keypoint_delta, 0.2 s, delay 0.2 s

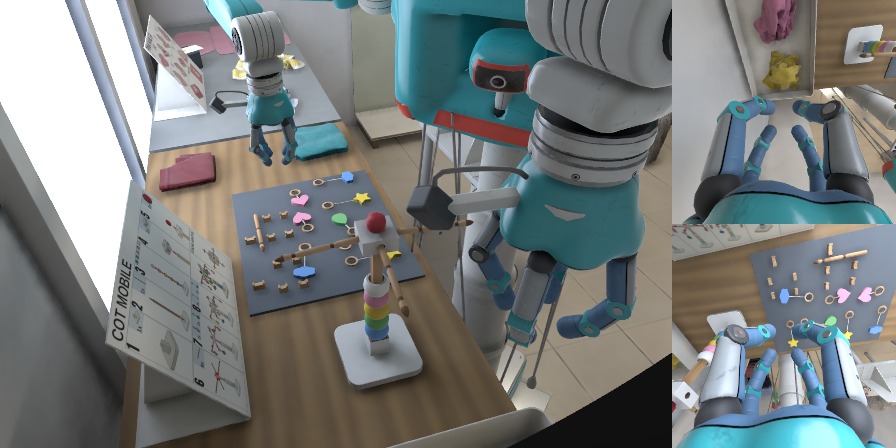R -135 451 784, 1 100 0, 65 0 76, 29, tips 0 -22 123, 21 0 123, 0 21 123, -22 0 123. L 132 276 239, 0 100 0, -80 0 60, 30, tips 0 22 123, 22 0 123, 0 -22 123, -22 0 123. Base. Camera 771, -4 62 78, 100 6 0

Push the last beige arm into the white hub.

R468587562489500522508500479t500500500i500500500m500500500r500500500 L500500500497500502504500497i500500500m500500500r500500500 B500500500
